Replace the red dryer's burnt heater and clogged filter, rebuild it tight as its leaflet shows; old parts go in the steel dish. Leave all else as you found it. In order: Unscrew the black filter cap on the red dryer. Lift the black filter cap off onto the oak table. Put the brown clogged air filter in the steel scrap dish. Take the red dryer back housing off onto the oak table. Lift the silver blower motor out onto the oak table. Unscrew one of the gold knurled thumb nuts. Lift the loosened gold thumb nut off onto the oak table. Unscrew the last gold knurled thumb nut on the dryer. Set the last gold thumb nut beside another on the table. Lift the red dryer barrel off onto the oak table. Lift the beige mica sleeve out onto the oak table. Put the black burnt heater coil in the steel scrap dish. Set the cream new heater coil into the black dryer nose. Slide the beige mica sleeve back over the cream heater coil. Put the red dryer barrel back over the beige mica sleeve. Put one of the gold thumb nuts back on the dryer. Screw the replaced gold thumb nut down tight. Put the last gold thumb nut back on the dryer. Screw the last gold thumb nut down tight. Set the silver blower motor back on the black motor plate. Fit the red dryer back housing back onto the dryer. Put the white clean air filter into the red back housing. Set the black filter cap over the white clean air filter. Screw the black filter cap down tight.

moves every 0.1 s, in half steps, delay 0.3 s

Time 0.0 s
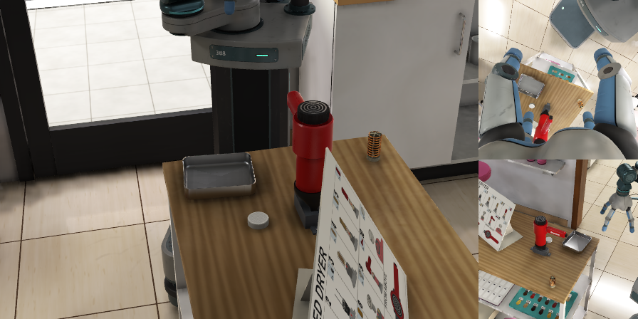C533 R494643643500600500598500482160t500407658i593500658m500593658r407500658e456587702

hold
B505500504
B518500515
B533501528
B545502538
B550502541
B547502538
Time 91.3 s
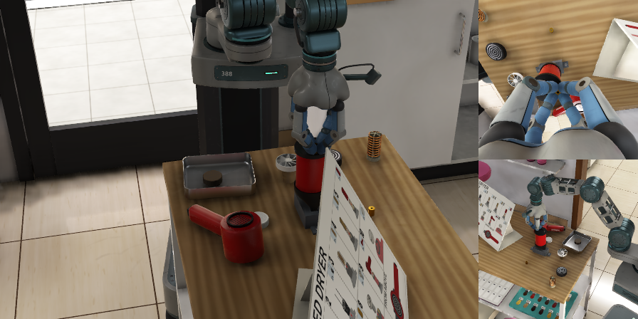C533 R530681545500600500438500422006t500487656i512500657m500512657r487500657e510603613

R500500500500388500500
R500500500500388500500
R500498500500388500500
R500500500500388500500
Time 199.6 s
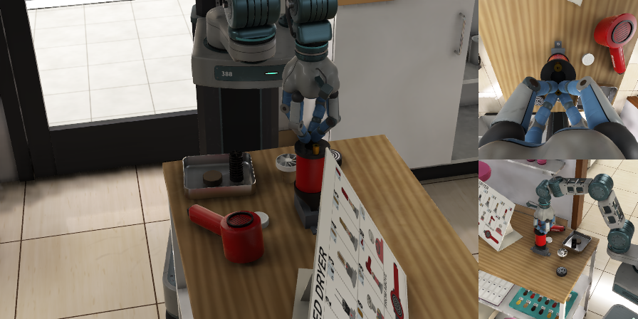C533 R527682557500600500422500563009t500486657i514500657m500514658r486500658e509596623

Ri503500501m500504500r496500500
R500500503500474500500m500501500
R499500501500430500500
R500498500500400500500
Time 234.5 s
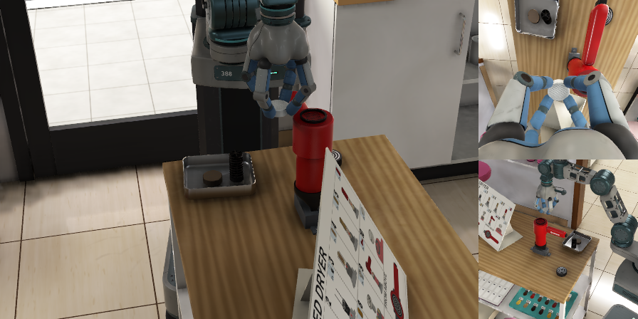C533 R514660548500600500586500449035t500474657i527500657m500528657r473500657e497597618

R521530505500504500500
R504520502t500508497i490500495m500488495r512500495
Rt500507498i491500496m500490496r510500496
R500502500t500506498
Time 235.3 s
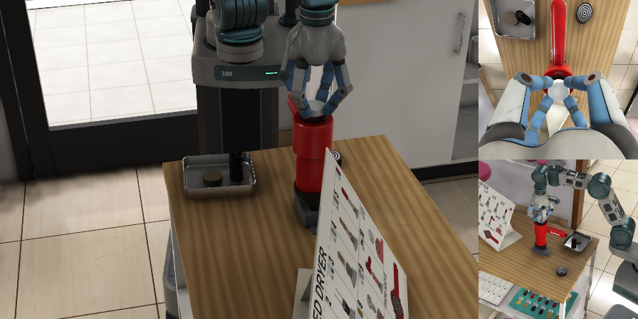C533 R528663551500600500584500445035t500474657i527500657m500528657r473500657e505598619

R499506499
R499510499
R499512499
R500512500
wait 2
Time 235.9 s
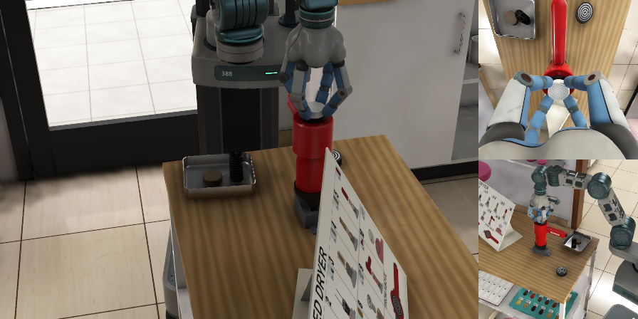C533 R528665551500600500584500445035t500474657i527500657m500528657r473500657e505598619

hold
Rt500503499i495500498m500495498r505500498
Rt500501500i501500500m500501500r500500501
Rt500498500i502500500m500502500r498500500
Rt500496500i504500500m500504500r496500500
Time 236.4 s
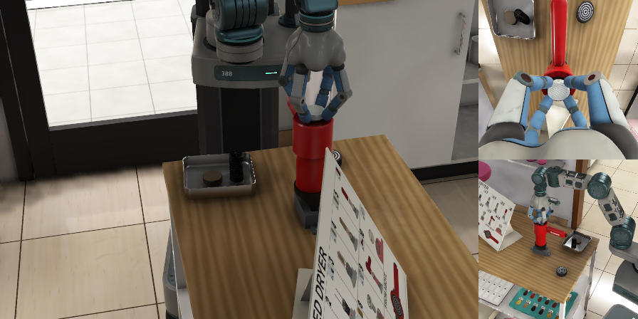C533 R528666551500600500584500445035t500474657i527500657m500528657r473500657e505598619

Rt500489500i510500500m500509500r491500499
Rt500488500i508500501m500507500
Rt500493500
Rt500499500
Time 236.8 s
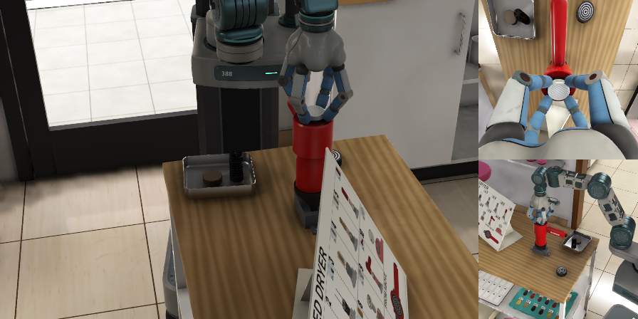C533 R528666551500600500584500445042t500471657i531500657m500531657r470500658e505598619

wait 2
R500492500
R500480500
R501468507t500490500i510500500m500510500r490500500
R505462517
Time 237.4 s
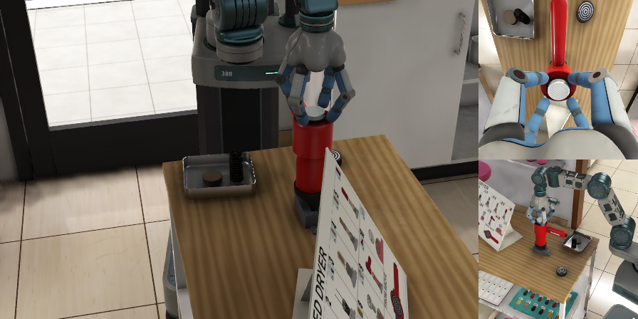C533 R528666551500600500584500445056t500462657i537500658m500537657r463500657e505598619

R511466539
R521480567
R526498590
R527512597
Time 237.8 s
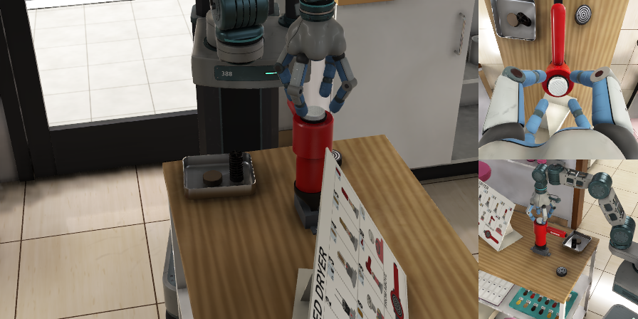C533 R529659553500600500584500445072t500454658i545500658m500545658r455500657e505595623

R527524594
R528532592503498500500
R528540592
R525548589501498499500
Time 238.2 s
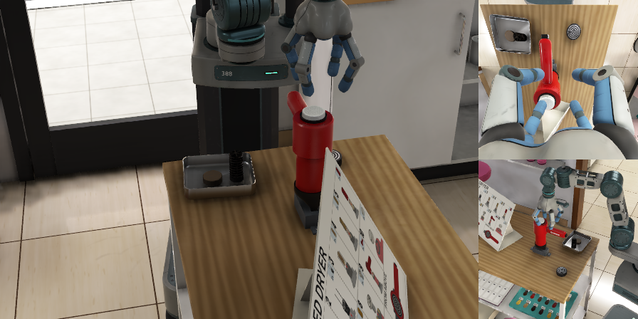C533 R534659569500600499584500445076t500453658i547500658m500547657r453500657e504590635

R521560579501498499500
R519572567501496501500
R514582547501496501500
R508590523
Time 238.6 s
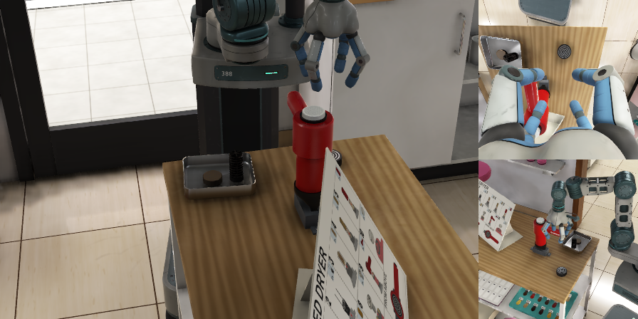C533 R539668589500600499584500446076t500453658i547500658m500547657r453500657e501587648

R501598507
R500602500
R500600500
R499594499
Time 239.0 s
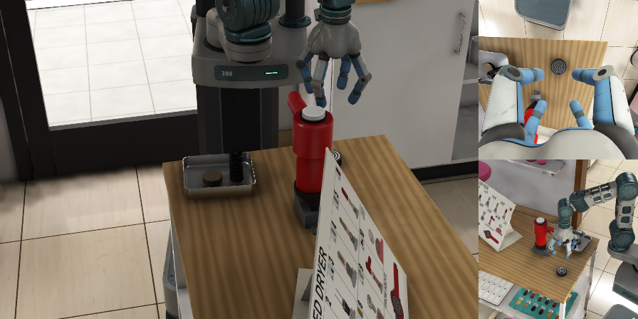C533 R542685599499600500585500448076t500453658i547500658m500547657r453500657e503587650

R499578499
R499554499
R499528499
R499510499
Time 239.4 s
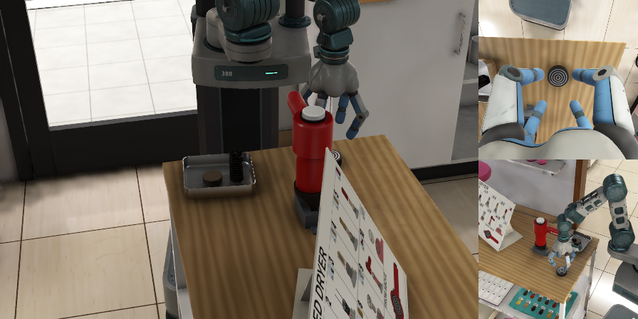C533 R542709599499600501585501448076t500452658i547500658m500547657r453500657e513591636

hold
R500500500
hold
hold
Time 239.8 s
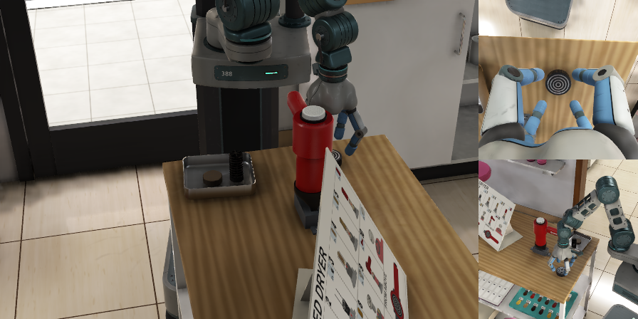C533 R542714599500600500585500448076t500452658i547500658m500547657r453500657e515592634

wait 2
R500508500
R500518500
R500530500
R500536500t500505500i494500500m500495500r504500500
R500530500
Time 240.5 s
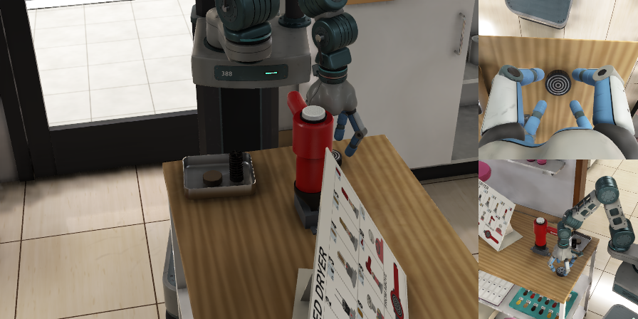C533 R542715599500600500585500448076t500452658i547500658m500547657r453500657e515592634

R500520500t500505500i494500500m500495500r504500500
Rt500505500i494500500m500495500r504500500
R500502500t500505500i494500500m500495500r504500500
Rt500505500i494500500m500495500r504500500
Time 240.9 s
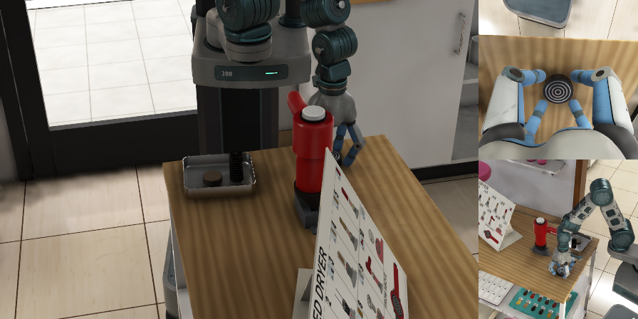C533 R542722599500600500585500448066t500457657i542500658m500543657r456500657e519596629

Rt500505500i494500500m500495500r504500500
Rt500505500i494500500m500495500r504500500
Rt500500499i499500500m500499500r504500501
R500498500t500507497i488500495m500489496r510500497
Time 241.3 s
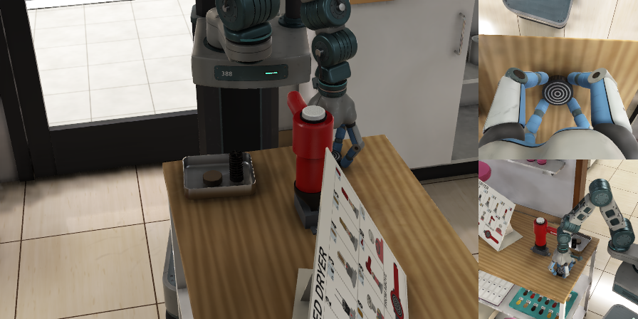C533 R542723599500600500585500448056t500463658i536500658m500538657r460500657e519596629

R500490500t500515494i477500490m500478491r521500492
R500474500t500521492i468500485m500469486r530500487
R499448501
R500424500r529500487
R500406500
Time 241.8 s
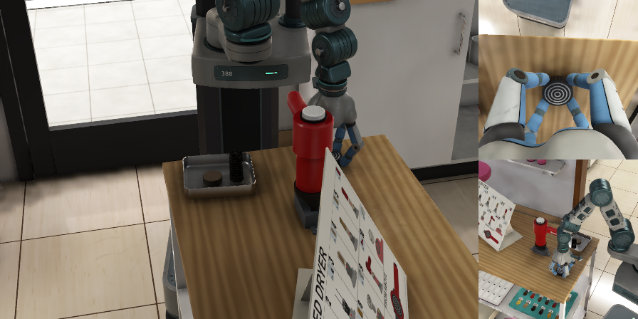C533 R542721599500600500585500448051t500465657i533500657m500535657r463500657e518594630

R500398500
R500396500500494500500
R500394497500486500500
R496396487501462501500
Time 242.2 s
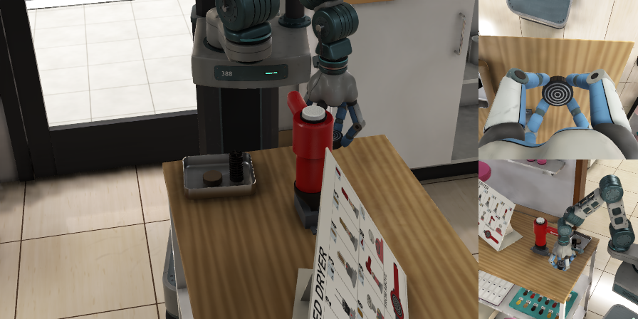C533 R542707599500600500585500448050t500465656i533500657m500535657r463500657e511590639

R493400474501438501500
R486408456503428500500
R483416440503430500500
R479428427501442501500
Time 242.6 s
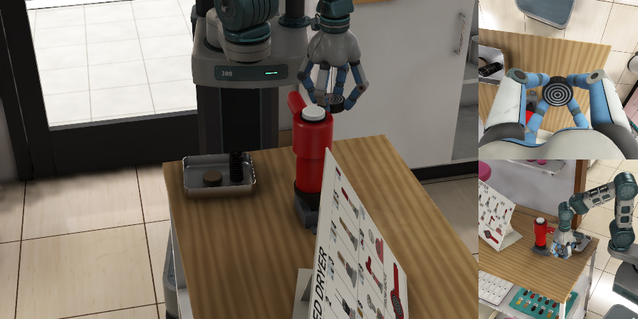C533 R542682598500600499594500465050t500465656i533500657m500535657r463500657e500587650

R476438418500454500500
R475448411500466500500
R473458406499476501500
R471470401499480501500
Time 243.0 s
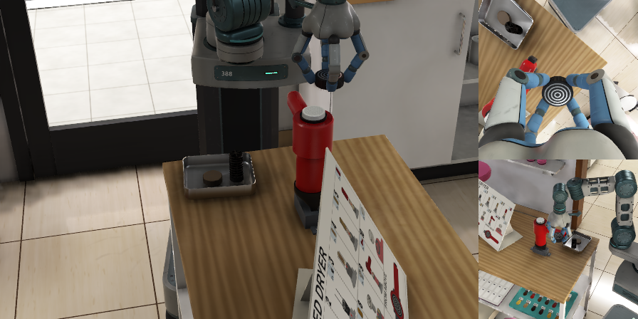C533 R539667587500600500600500507050t500465656i533500657m500535657r463500657e499588645

R471482401500482500500
R471500407500484500500
R475516420499484499500
R485524448497488500500
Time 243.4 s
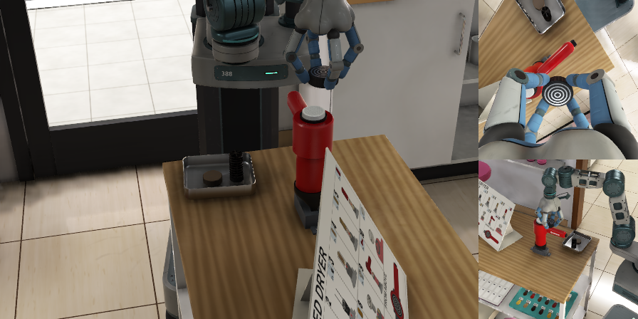C533 R533657568500600500596500527050t500465656i533500657m500535657r463500657e501591632

R494526476497494500500
R500516494
hold
R499500499
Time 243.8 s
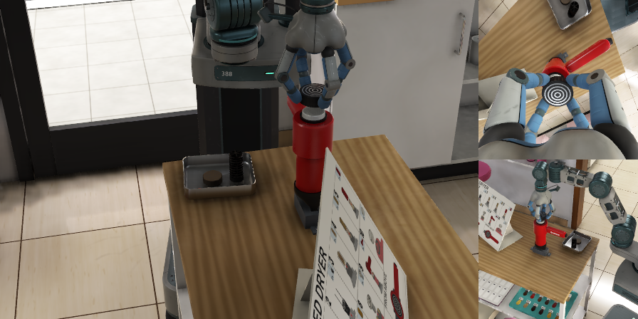C533 R528659552500600501593500537050t500465656i533500657m500535657r463500657e503598619

hold
hold
hold
hold
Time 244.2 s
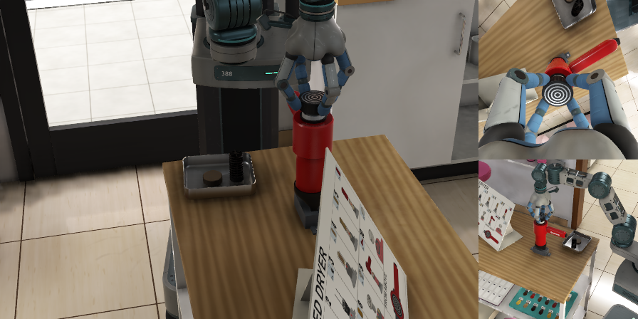C533 R528661551500600500592500538050t500465656i533500657m500535657r463500657e503598619

R499504501
R497508503
R497514503
R499518501
R500518500
R500512500
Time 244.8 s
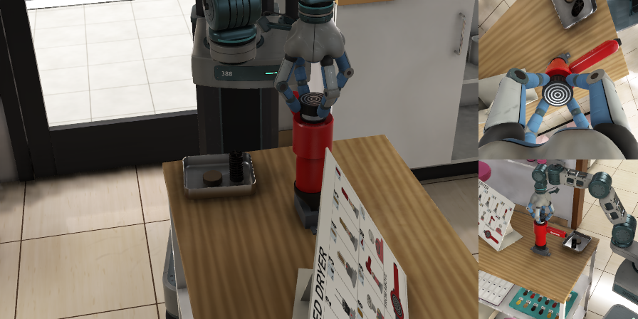C533 R528662551500600500592500538050t500465656i533500657m500535657r463500657e503598619

R500506500
hold
hold
R500502500500546500500
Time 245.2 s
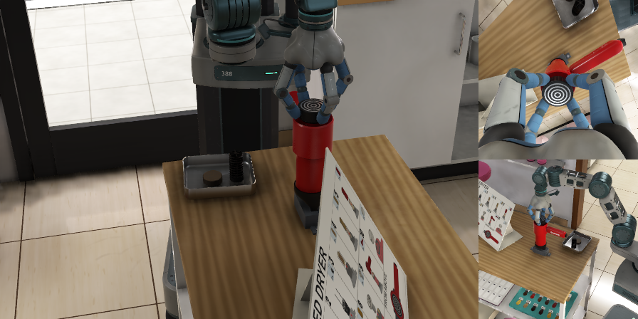C533 R528666551500600500592500538050t500465657i533500657m500535657r463500657e503598619

R501502501500592500500
R503502500500612500500t500518493r530500486
R503502500500612500500
R503502500500612500500
R503502500500612500500
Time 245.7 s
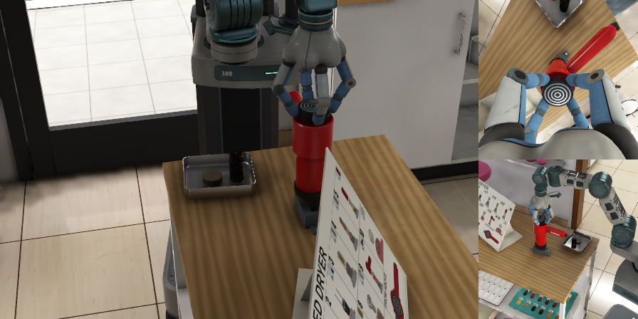C533 R528666551500600500600500496050t500465656i533500657m500535657r463500657e504598619

R501502499500612500500
R501502499500612500500
R501502499500614500500
R501502499500614500500
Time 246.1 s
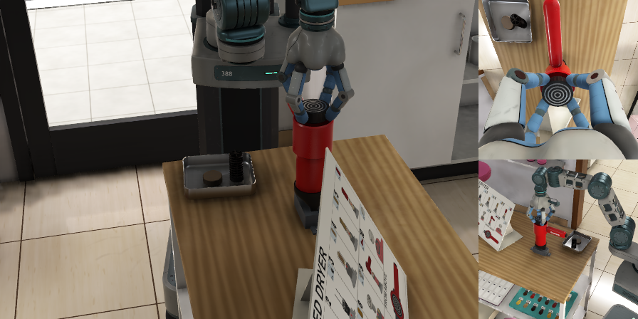C533 R529666551500600500565500424050t500465656i533500657m500535657r463500657e507597620

R501502499500612500500
R501502499500612500500
R500502497500612500500
R500502497500612500500
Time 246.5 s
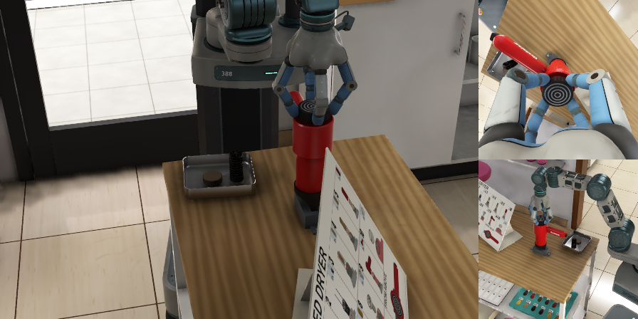C533 R529666551500600500497500400050t500465656i533500657m500535657r463500657e509597621

R500502497500612500500
R499502499500612500500
R499502499500612500500
R499502499500612500500t500514496i477500491m500477491r523500491
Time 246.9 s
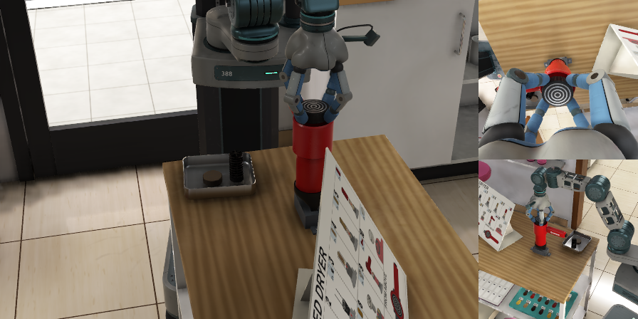C533 R529666551500600500425500434050t500465656i533500657m500535657r463500657e512598621

R499502499500612500500t500505499i492500498m500492498r508500498
R500502500500606500500t500499500i501500500m500501500r499500500
R500502500500568500500t500497500i503500500m500503500r497500500
Rt500495500i505500500m500504500r495500500
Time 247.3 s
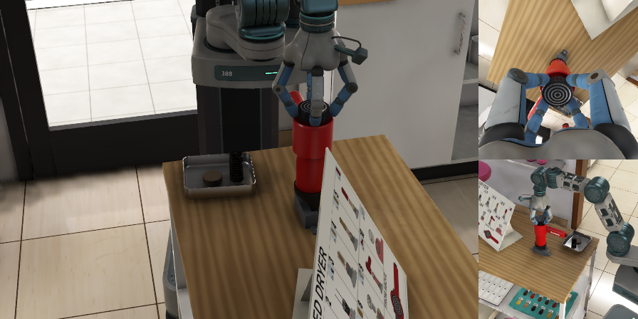C533 R528666550500600500402500521051t500465657i533500657m500535657r463500657e515598621

Rt500492500i511500500m500507500r493500500
Ri509500500m500507500r496500500
Ri505500500m500504500
R500498500500492500500
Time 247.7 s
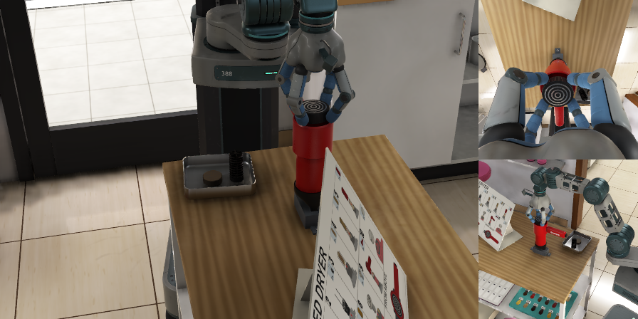C533 R528666550500600500419500558058t500462657i536500658m500539657r460500657e516599621

R500498500500454500500
R500498503500412500500
R500498503500392500500
R500498503500388500500
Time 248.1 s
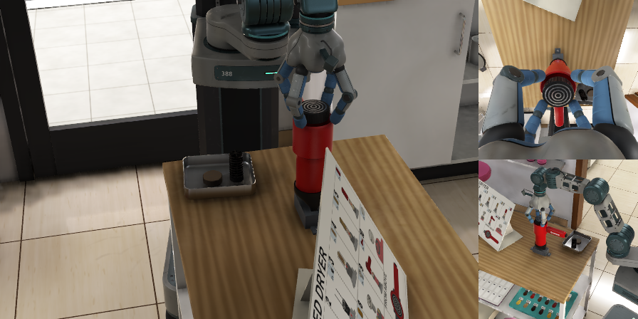C533 R528666550500600500417500556070t500455657i544500658m500544657r456500657e516599621

R499500501500388500500
R500500500501388499500
R500500500501388499500
R500500500500388500500
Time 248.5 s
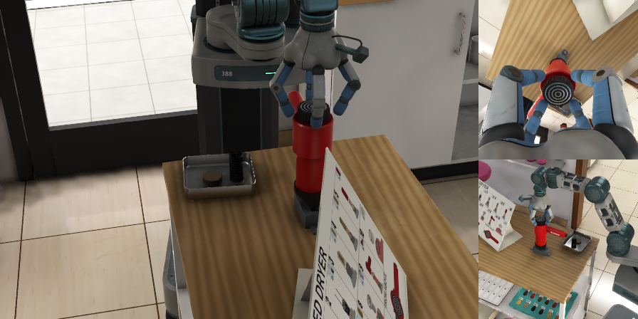C533 R529666551500600500403500477070t500455657i544500658m500544657r456500657e513597621

R500500500500388500500
R500498500500388500500
R499500499500388500500
R500500500500388500500
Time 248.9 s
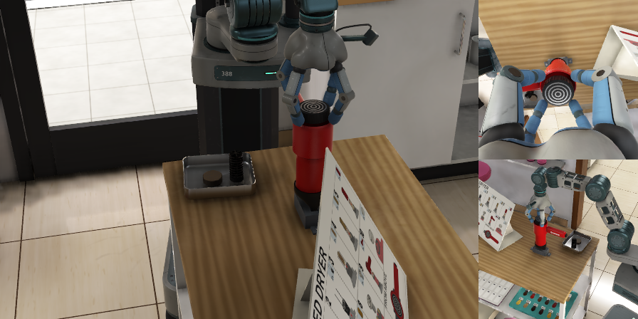C533 R529666551500600500451500413070t500455657i544500658m500544657r456500657e510597621

R500500500500388500500
R500500500500388500500
R500500500500388500500
R500500500500388500500
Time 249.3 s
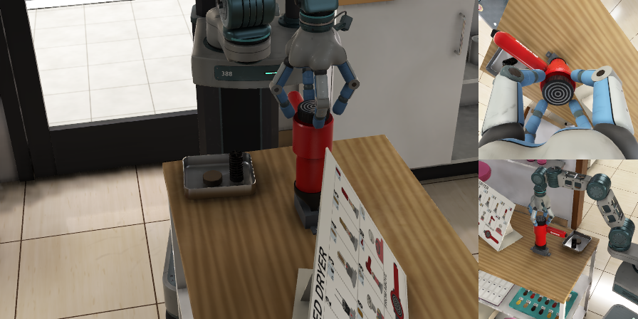C533 R529666551500600500521500402070t500455657i544500658m500544657r456500657e508597620

R499500501500388500500
R499500501500388500500t500504501i494500500m500495500r505500500
R500500500500388500500
R500500500500396500500t500504500i494500500m500495500r505500500
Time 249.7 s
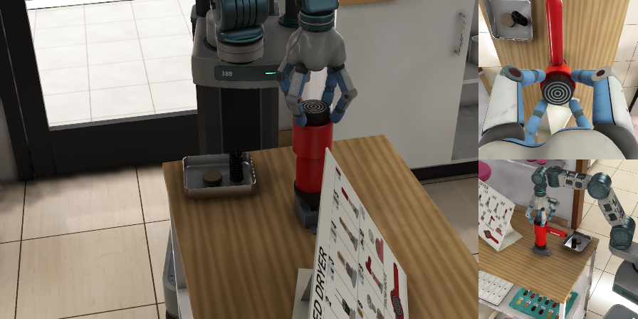C533 R529666551500600500591500459070t500455657i544500658m500544657r456500657e504598619

R500500500500434500500t500506500i494500500m500495500r505500500
R500500500500476500500i494500500m500495500r505500500
Rt500505500i499500500m500495500r504500500
R500500500500500500500t500501500m500495500r499500500
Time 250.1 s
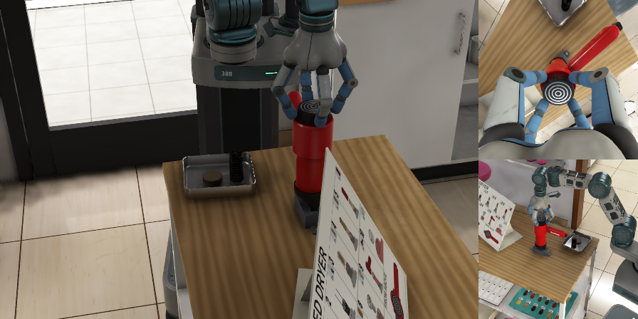C533 R529666551500600500594500534061t500460658i538500658m500539657r461500657e502599618

Rt500505498i492500497m500494498r506500498
R500500500500508500500t500512496i479500493m500483494r518500494
R500500500500546500500t500520492i469500487m500473488r529500488
R500500500500588500500t500521491i467500485m500470486r531500486
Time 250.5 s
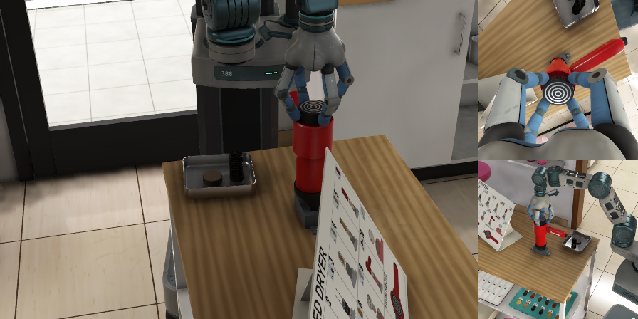C533 R529666551500600500592500539054t500463658i537500658m500536658r462500658e502599618

R500498500500610500500
R500498500500612500500t500520492
R500498500500612500500
R500498500501612501500
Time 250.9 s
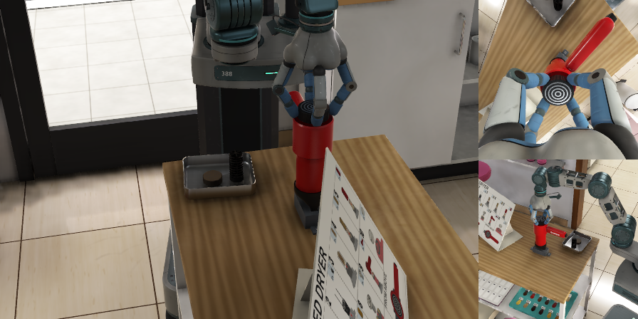C533 R529666551500600500600500496050t500465657i535500657m500534657r465500657e503598619

R500498500501614501500
R500498500500614500500
R500498500500612500500
R500498500500612500500
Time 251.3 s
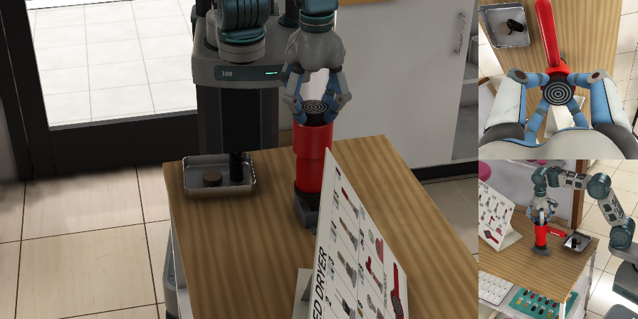C533 R529666551500600500565500424050t500465657i535500657m500534657r465500657e506598619

R500498500500612500500
R500498500500612500500
R500498500500612500500
R500498500500612500500
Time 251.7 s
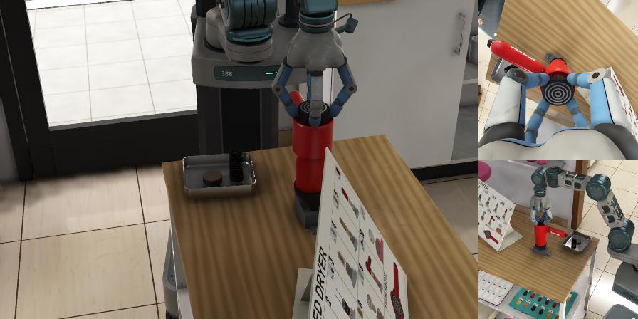C533 R528666551500600500487500401050t500465657i535500657m500534657r465500657e509597620

R501498501500612500500
R501498501500612500500
R500498500500612500500
R500498500500612500500
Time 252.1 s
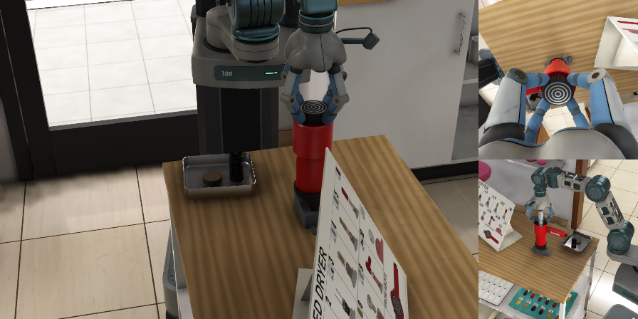C533 R528666551500600500418500442050t500465657i535500657m500534657r465500657e511597621

R500498500500614500500
R500498500500606500500
R500498500500568500500
R503498503500530500500i472500487
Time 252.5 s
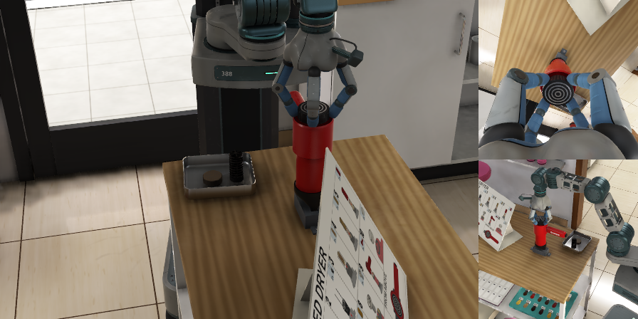C533 R528667551500600500405500531050t500465657i535500657m500535657r465500657e515598622

hold
hold
Rt500514495i477500491m500476490r524500491
Rt500505499i492500498m500492498r508500498
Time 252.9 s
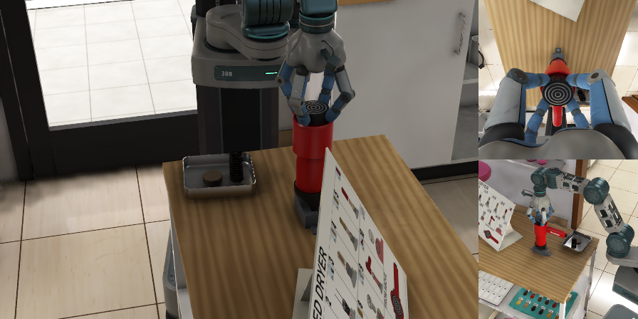C533 R528666551500600500416500554050t500466656i534500657m500535657r464500657e516598622

Rt500499500i501500500m500501500r499500500
Rt500497500i503500500m500503500r497500500
Rt500495500i504500500m500504500r495500500
Rt500488500i512500499m500511499r489500499
Rt500491501i513500499m500509500r492500500
Ri508500499m500506500
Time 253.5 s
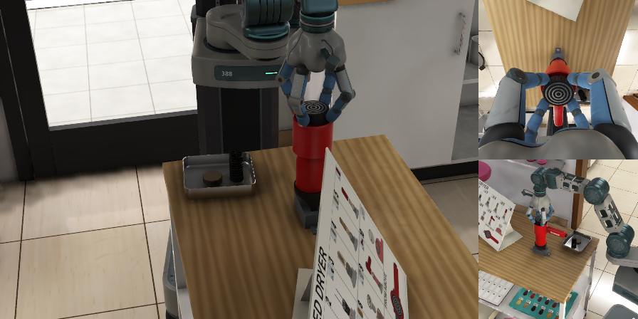C533 R529666551500600500417500556055t500464657i537500658m500538658r462500657e516598622

Rt500498500i502500500
hold
hold
hold
